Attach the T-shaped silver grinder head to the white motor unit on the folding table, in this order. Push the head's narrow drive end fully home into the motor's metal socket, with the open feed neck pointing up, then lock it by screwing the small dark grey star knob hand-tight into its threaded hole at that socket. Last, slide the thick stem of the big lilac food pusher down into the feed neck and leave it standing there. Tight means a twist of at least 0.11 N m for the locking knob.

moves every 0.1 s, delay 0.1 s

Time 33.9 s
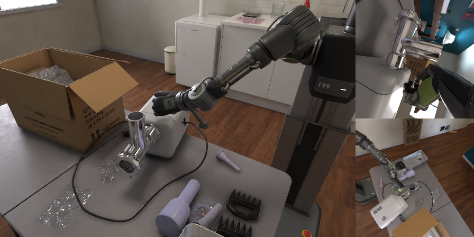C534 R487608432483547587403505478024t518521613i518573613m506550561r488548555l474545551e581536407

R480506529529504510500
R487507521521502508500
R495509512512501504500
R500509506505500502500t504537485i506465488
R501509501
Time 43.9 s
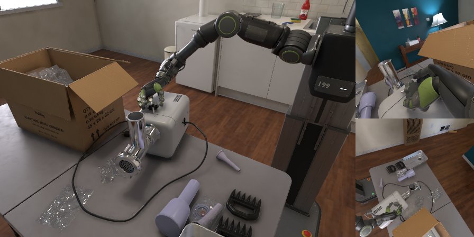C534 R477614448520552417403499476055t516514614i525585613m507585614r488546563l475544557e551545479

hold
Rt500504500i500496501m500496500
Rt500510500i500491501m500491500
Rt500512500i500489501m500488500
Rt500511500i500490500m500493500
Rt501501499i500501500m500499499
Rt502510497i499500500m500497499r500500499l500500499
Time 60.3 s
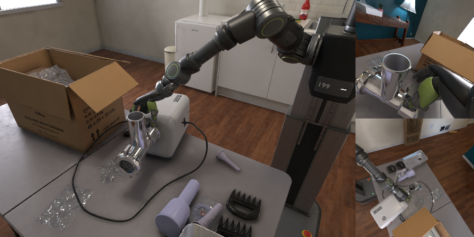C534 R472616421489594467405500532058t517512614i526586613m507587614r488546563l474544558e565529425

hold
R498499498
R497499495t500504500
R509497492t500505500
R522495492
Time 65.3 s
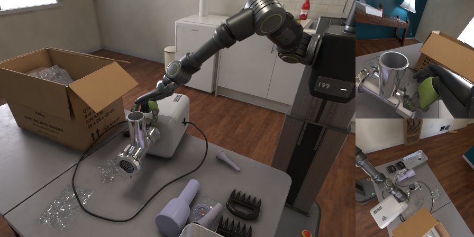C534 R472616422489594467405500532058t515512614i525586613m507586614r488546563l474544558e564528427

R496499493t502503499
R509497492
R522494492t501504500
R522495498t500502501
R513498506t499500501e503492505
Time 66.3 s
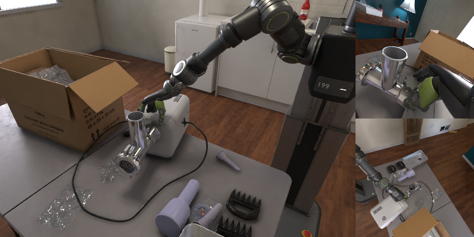C534 R478617424489594467405500532057t516514613i526589613m506586614r488546563l474544558e568526425

R508500507m500501500
R506499504i500495501m500501500
hold
hold
Ri500496501
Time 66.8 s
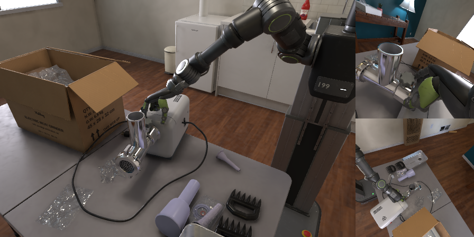C534 R481617427489594467405500532057t516514613i526587613m507586614r488546563l474544558e569526424

hold
R503500500
R506499502
R497499503
R477497504i500496501
R469496503
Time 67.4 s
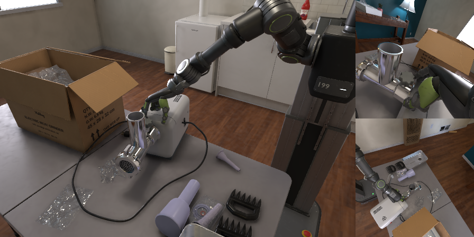C534 R481617427489594467405500532056t516514613i525586613m507587614r488546563l474544558e569526424

R480497499i500501500
R497498493i500503500
R504497488
R502498488
R499499490t501501500i500502500
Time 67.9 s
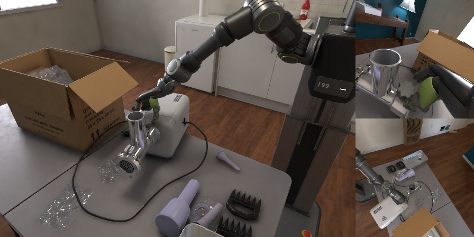C534 R473616426489594467405500532056t515513613i525584613m507587614r488546563l474544558e564527429

R497500491t502501500
R496499491t502502500
R495499491
R494499492t502504500
R502498492
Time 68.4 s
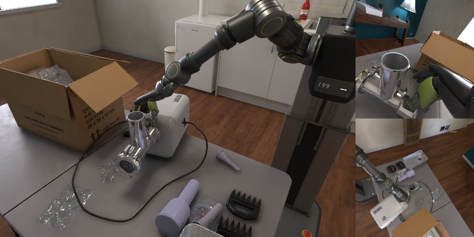C534 R472616421489594467405500532059t516512613i525586613m507587614r488546563l474544558e565529426

R517496492
R524495495
R518496502t499500500e507488504
R509501510t499499500e502498500
R506506516m500496500e500504496
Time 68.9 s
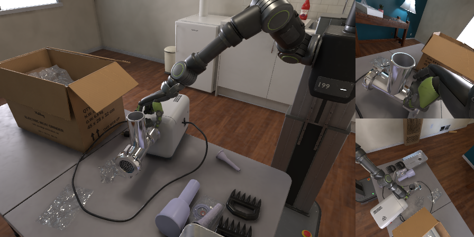C534 R477615418489594467405500532057t517515613i525586613m507590615r488546563l474544558e568525426

R507507518m500495500e499504496
R508505515
R508502511i499496501m500499500
R509500508
R509500507i500495501m500501500
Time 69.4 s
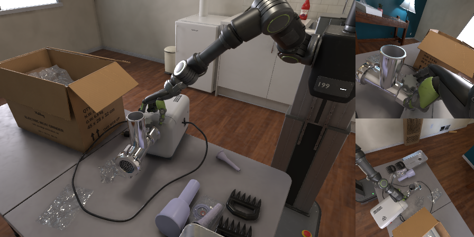C534 R479617425489594467405500532057t517514613i526589613m507586614r488546563l474544558e568526424

R510500505
R498499504
R476497504i500496501
R468496502
R480497498i500501500
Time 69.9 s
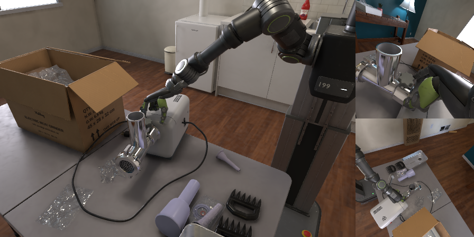C534 R478617428489594467405500532055t517514613i525584613m507586614r488546563l474544558e567527425

R497498493
R504497489i500504500
R502498488
R500499489
R497499491t501502500
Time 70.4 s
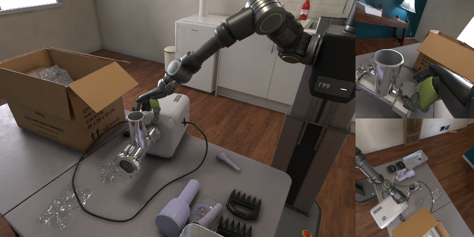C534 R473616425489594467405500532057t516513613i525585613m507586614r488546563l474544558e565527428

R496499491
R495499491
R494499492
R502498493t502504501
R517496492
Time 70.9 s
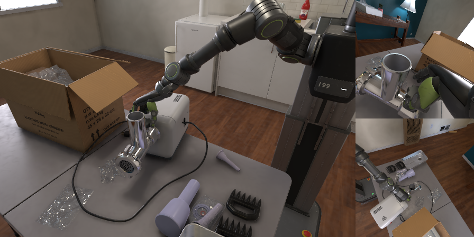C534 R471616420489594467405500532058t516512613i525584613m507586614r488546563l474544558e565530424

R523495494t501503500
R518496501t499500500
R509501510t499499500
R507506517t499498500m500496500
R508507519m500495500
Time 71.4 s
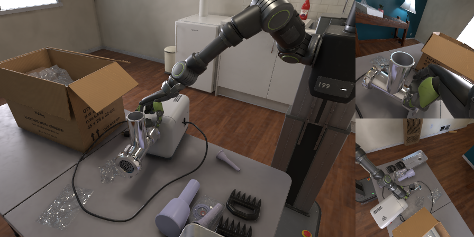C534 R477615419489594467405500532056t516515614i525585613m507590615r488546563l474544558e568525426

R509505516
R509504511m500499500
R508502508i499497501m500501500
R509502506i499496501
R509500505
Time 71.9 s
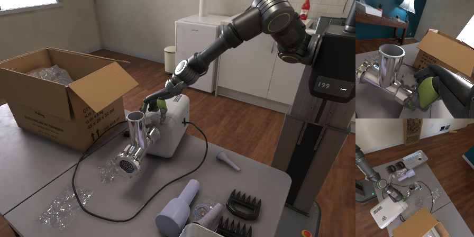C534 R480617426489594467405500532057t516514614i526588613m507586615r488546563l474544558e569526424

R498499504
R476497504i500496501
R468496502m499500500
R480497499i501501500
R497498493i501503500
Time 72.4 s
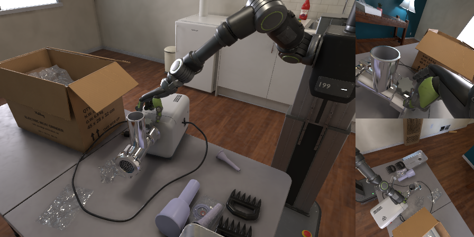C534 R474617428489594467405500532055t516514614i525583614m507587614r488546563l474544558e564526430

R504497488
R503498488t501502500i500501500
R500500489t502502500
R497500490
R496499490
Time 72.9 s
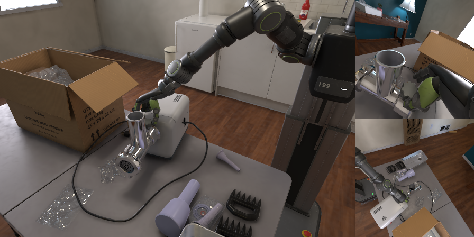C534 R473616424489594467405500532057t515513613i526586613m507587614r488546563l474544558e564527428

R497499493t502503500
hold
R500499499
Rt501504499
hold
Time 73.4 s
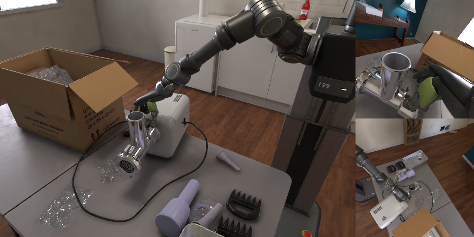C534 R472616421489594467405500532058t516512614i526586613m507587614r488546563l474544558e564529426

Rt501504499
R499498499t501504500
R496498497
R501497494t501505500
R516496492
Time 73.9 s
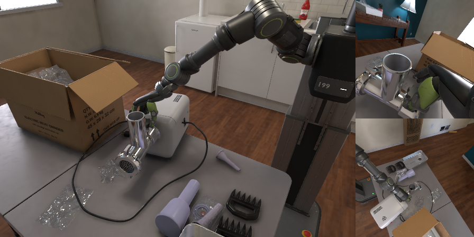C534 R471616420489594467405500532058t516512613i526586613m507587614r488546563l474544558e564530425

R524495494
R519497501t499500500
R510501510t499497501e502497501
R507506517m499496500e501504495
R508507519m499494500
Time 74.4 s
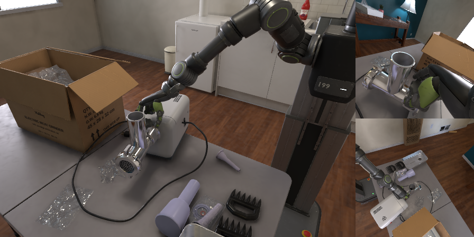C534 R477615419489594467405500532056t517516613i526586613m508591615r488546563l474544558e568525427

R508505516t500499500
R508502512m500499500
R509501510i498495501
R509500507i498495501m500501500
R510499505i499495501
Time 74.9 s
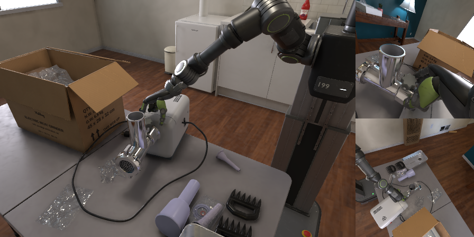C534 R480617426489594467405500532057t516514614i526589613m507586615r488546563l474544558e569526424

R500499504i500495501
R479498505
R469496504
R478496499i501500500
R495497493i500502500
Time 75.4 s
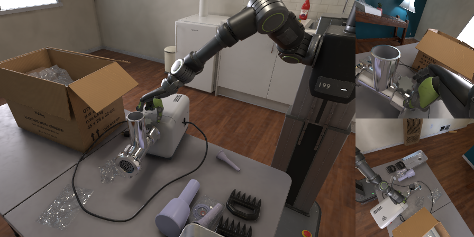C534 R476617428489594467405500532055t516514614i525584614m507586614r488546563l474544558e564527429

R503497488i500503500
R503498487t501503500
R500500489t501503500
R498500491
R496499491
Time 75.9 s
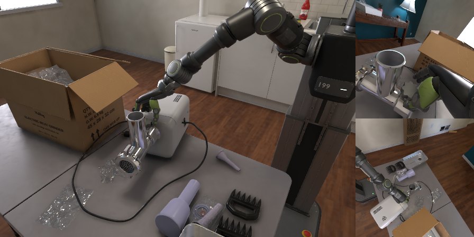C534 R473616424489594467405500532057t515513613i525585613m507586615r488546563l474544558e565528428

R495498490t503503500
R493499491t504505500
R497500493
R507499494t502505500
R513498499500498500500
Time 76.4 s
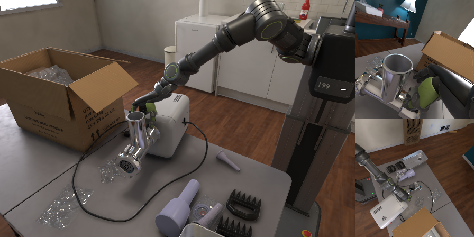C534 R471616420489594467405500532057t517513613i525585613m507586615r488546563l474544558e565531424

R513498508500494500500t499501500
R509499514500488500500t499498500
R504499510500483500500t498498500
R501499503500480500500t499498500e489499522
R500499499500478500500
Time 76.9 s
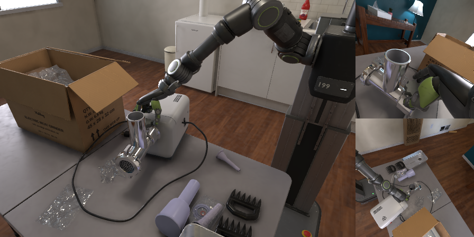C534 R475616422494594466402500518055t517515613i525585613m507586615r488546563l474544558e563525433

R501500500500480500500
R501499501500484501500
R501499500500490500500
R501498500500495500500
hold
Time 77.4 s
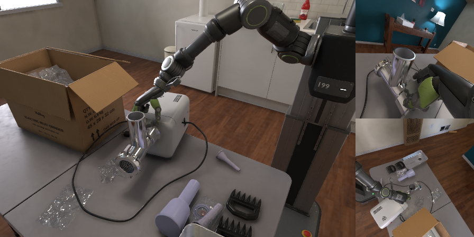C534 R475616422504594466401500488055t516514613i525585613m507586615r488546563l474544558e559527440

hold
hold
R501501500500501500500t500501500i500499500
R501502499t501512499i500494501m500495500r500500499l500500499
R500502499t500502500i500498500m500498500r499500500l500499500
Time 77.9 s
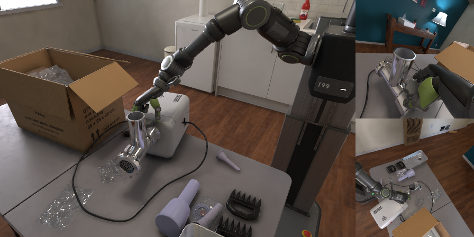C534 R475616422505594466401500487054t516515613i525583614m507586615r488546563l474544558e558527440

R500501499t500510498i500495500m500494499l500500499
Rt499497500i500502500m500499500r500500501l500500501
hold
Rt500496501
Rm500501500
hold
Rt500506500i500495500m500495500
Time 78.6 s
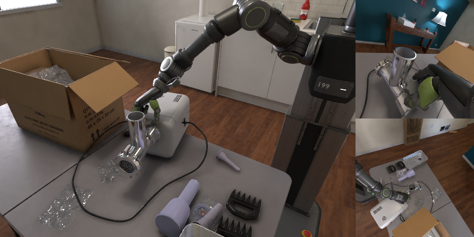C534 R474617422505594466401500487050t516517613i525583614m507583614r488546564l474544558e558527440

Rt500506500
Rt500506500m500495500
Rt500500499m500495500
Rt500502499i500503500m500499499
Rt500507499i500501500m500498499r500500499l500500499
Rt501512498i500499500m500496499r500500497l500500498
Rt501513498i500497500l501500498
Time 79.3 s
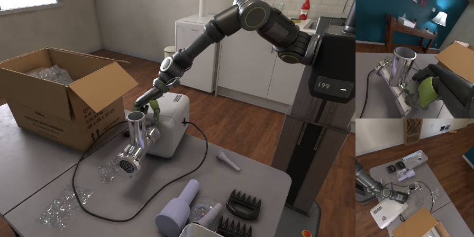C534 R474617422505594466401500487042t516521613i525579614m507577614r488546564l474544558e558527440

Rm500495499l501500498
Ri500497500m500494499r500500498l501500498
Rr500500498
Rr500500498l500500498
Ri500498500r500500498l500500498
R501499500500501500500r500500498
R501499500500504500500
R501499500500508500500r500500498l500500498
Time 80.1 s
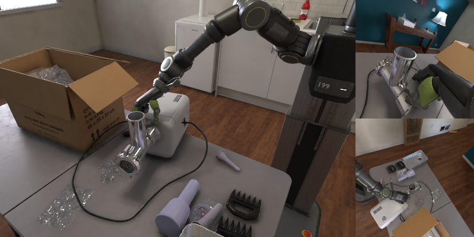C534 R475617422505594466401500487039t516523613i526578614m507577614r488546558l475544554e558527440

R502498500500513500500
R502498501500516500500
R502498501500518500500
R502498501500518501500
R502498500500518501500t504511498r500501499l500501500e508498487
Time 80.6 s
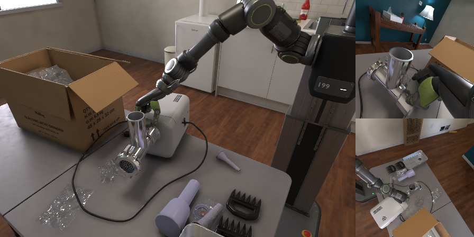C534 R475617422498594466400500506039t515523613i526578614m507577614r488546556l475544552e561525437

R502498499500518500500e508500484
R502499499500519500500e511504476
R501498498500519500500t506511498i499498500m500497499r500501499l500501499
R501498498500519500500
R501499496500518500500t507511498m500499500
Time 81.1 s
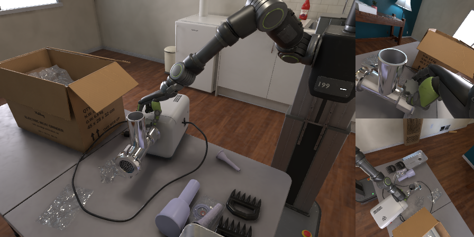C534 R475617423486594468408500540036t513523613i526578614m507573614r488547555l475545551e566527426

R501499496500518500500t508512498
R500499496500517500500t508511498
R500499497500514500500
R500499497500510501500t509511498m499498500
R500499497500506501500
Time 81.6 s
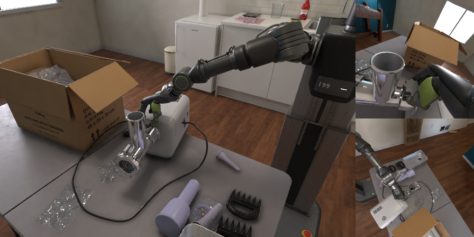C534 R476617423478594474423500564037t514524613i525578614m507574614r488548555l474546551e577543407

R499499498i499497500
R499499498m500497499
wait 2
Rt504505499i500498500m500499500
Rt499500500i501500500m500500501
Rt500499500i500501500m500501500
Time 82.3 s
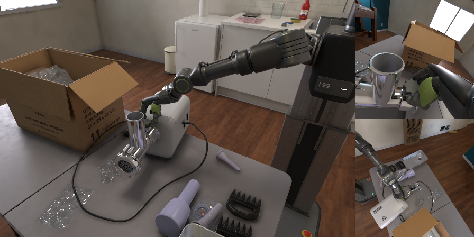C534 R476617423476594475426500568037t514524613i525579614m506575614r488548555l474546551e578546405

Rt501499500i500502500m500502500
R501500499500500499500t502498500i500503500m500503500
Rt502498500i500503500m500503500
Rt502491500i500508499m500511500r500499503l500499503
Rt502492500m500509500
